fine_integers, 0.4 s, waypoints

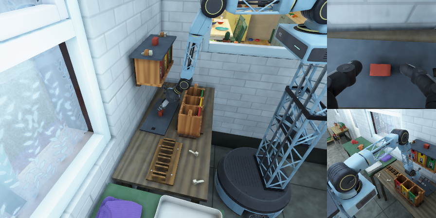R 819 -54 105, 57 -14 -81, -22 -98 2, 68, tips 0 -47 176, 30 123 159, 0 44 178, -30 122 159. Base. Camera 675 1053 923, 9 -79 -61, -99 -12 0
81924,-5380,10470,28917,-3133,9437,6776,0,-4699,17574,3034,12284,15872,0,4407,17769,-3034,12239,15910,0,0,0

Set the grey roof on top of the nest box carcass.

82021,-5436,4214,28904,-3090,9290,6798,0,-4658,17571,3034,12601,15632,0,4423,17779,-3034,12563,15590,-6,0,-2
